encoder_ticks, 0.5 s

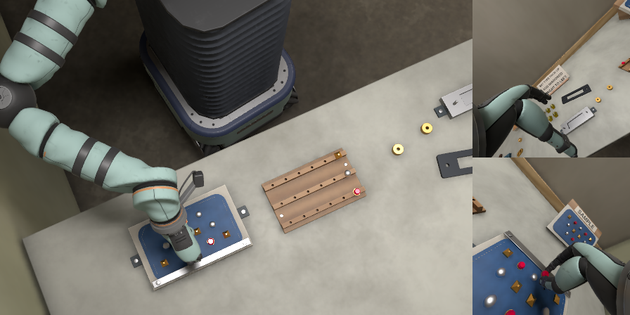R joints 47 79 -46 102 71 -66 71, 552 -384 59, 0 0 -100, 99 -16 0, 3, tips 13 27 104, 13 49 105, 6 38 52. L joints 77 82 -37 118 112 -107 88, 494 264 295, 0 0 -100, -100 0 0, 81, tips 13 10 103, 18 -89 104, 3 -90 105. Torso joints 220. Base. Camera 702 -375 1265, -21 13 -97, 54 84 0
2585,2945,1526,3210,2858,1296,2856,3,13,27,104,13,49,105,6,38,52,2925,2979,1625,3390,3318,831,3049,81,13,10,103,18,-89,104,3,-90,105,220,0,0,2048

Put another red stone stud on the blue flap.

2545,2967,1531,3185,2851,1362,2804,0,14,38,100,15,38,102,6,37,53,2925,2978,1624,3389,3317,830,3049,81,13,10,103,18,-89,104,3,-90,105,220,0,0,2048
